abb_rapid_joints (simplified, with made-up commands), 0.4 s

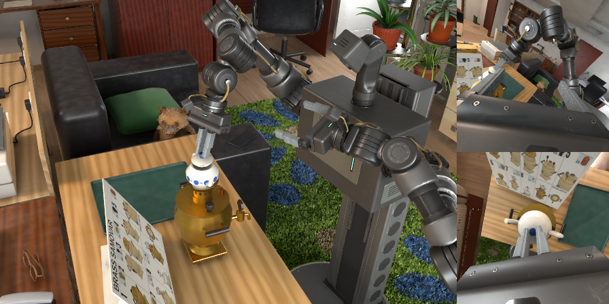R joints 140 18 -109 102 -69 28 -22, 530 -110 369, 32 10 -94, 31 -95 0, 14. L joints 98 51 -45 142 -39 -1 -32, 362 60 503, 25 -97 -7, -93 -26 28, 110. Torso joints 641. Base. Camera 1052 829 1094, -45 -70 -56, -84 54 1
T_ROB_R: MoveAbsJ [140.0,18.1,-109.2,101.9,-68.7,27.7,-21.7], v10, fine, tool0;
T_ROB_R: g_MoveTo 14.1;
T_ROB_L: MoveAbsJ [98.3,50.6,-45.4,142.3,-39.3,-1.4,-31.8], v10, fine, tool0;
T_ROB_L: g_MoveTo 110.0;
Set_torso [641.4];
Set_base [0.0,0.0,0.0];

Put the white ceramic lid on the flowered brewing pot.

T_ROB_R: MoveAbsJ [138.6,18.4,-109.2,103.8,-68.1,25.5,-20.3], v40, fine, tool0;
T_ROB_R: g_MoveTo 0.3;
